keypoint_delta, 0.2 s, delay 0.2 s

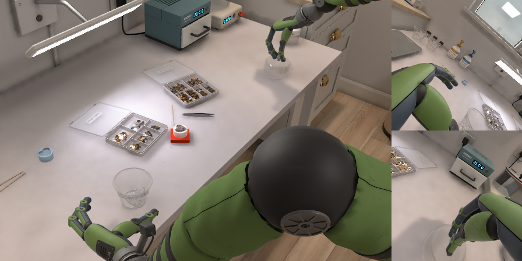R 317 759 1354, 0 100 0, -80 0 60, 12, tips 15 27 147, 23 54 143, 6 54 144. L -121 706 612, 10 35 93, 99 0 -11, 118, tips 15 27 141, 23 -110 144, 6 -111 144. Camera 1585, 3 63 78, 100 -4 0

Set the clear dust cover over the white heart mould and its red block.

R500489500490500507509500493t501508500i499497499m500496499 L500500500500500500500500500t500500500i500500500m500500500
